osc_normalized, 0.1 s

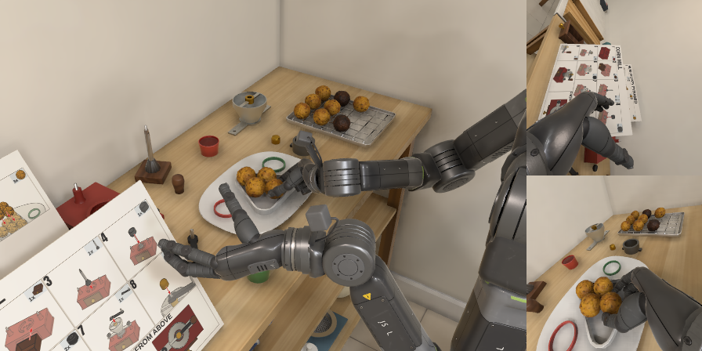R 527 11 36, 72 26 -64, 24 -96 -13, 26, tips 16 18 124, 15 72 126, 7 45 63, -10 43 55, -22 42 51. L 432 387 270, 97 -20 14, -24 -90 37, 96, tips 15 12 123, 21 -106 124, 4 -106 125, -13 -107 122, -28 -104 102. Base. Camera 45 801 772, 44 -66 -61, -84 -54 -1

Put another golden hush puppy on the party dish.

[0.000, 0.000, 0.000, 0.000, 0.000, 0.000, 0.46, 0.006, -0.007, 0.000, 0.006, 0.007, 0.000, 0.000, 0.000, 0.000, 0.000, 0.000, 0.000, 0.000, 0.000, 0.000, 0.000, 0.000, 0.000, 0.000, 0.000, 0.000, -1.00, 0.000, 0.000, 0.000, 0.000, 0.000, 0.000, 0.000, 0.000, 0.000, 0.000, 0.000, 0.000, 0.000, 0.000, 0.000, 0.000, 0.000, 0.000]
